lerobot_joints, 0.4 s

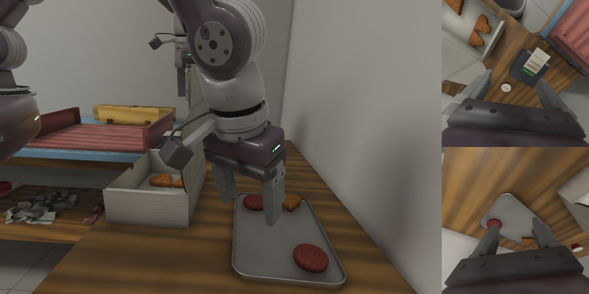R joints 17 20 37 91 32 24 -73, 484 -269 102, 26 14 -95, -46 89 1, 69. L joints -3 27 10 88 0 55 3, 498 167 212, 0 0 -100, 0 100 0, 94. Torso joints 674. Base. Camera 326 -541 284, 36 88 -30, 93 -36 4
{"right_j1.pos": 17.1, "right_j2.pos": 19.7, "right_j3.pos": 36.9, "right_j4.pos": 90.6, "right_j5.pos": 32.2, "right_j6.pos": 23.7, "right_j7.pos": -72.8, "right_grip.pos": 74, "left_j1.pos": -2.8, "left_j2.pos": 27.1, "left_j3.pos": 10.2, "left_j4.pos": 87.9, "left_j5.pos": 0.0, "left_j6.pos": 54.7, "left_j7.pos": 2.8, "left_grip.pos": 100, "t1.pos": 673.6, "forward.pos": 0.0, "left.pos": 0.0, "turn_left.pos": 0.0}

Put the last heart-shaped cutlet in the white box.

{"right_j1.pos": 6.1, "right_j2.pos": 36.6, "right_j3.pos": 25.5, "right_j4.pos": 77.6, "right_j5.pos": 17.3, "right_j6.pos": 28.2, "right_j7.pos": -46.3, "right_grip.pos": 74, "left_j1.pos": -2.8, "left_j2.pos": 27.0, "left_j3.pos": 10.2, "left_j4.pos": 88.0, "left_j5.pos": 0.0, "left_j6.pos": 54.8, "left_j7.pos": 2.8, "left_grip.pos": 100, "t1.pos": 673.6, "forward.pos": 0.0, "left.pos": 0.2, "turn_left.pos": 0.0}
